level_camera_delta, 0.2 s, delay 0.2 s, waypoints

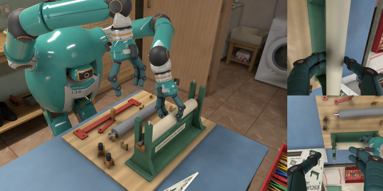R -36 356 625, 12 99 -11, 66 1 75, 70, tips 0 -44 145, 12 43 147, -12 43 147. L 123 526 698, 26 93 -27, 69 -37 -62, 39, tips 0 28 145, 12 -28 147, -12 -28 147. Base. Camera 671, 1 53 85, 100 -3 0

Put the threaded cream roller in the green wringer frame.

R499500500501499500501t500500500i500500500m500500500 L500506501500500500484t500489497i500511497m500511497 B499500500
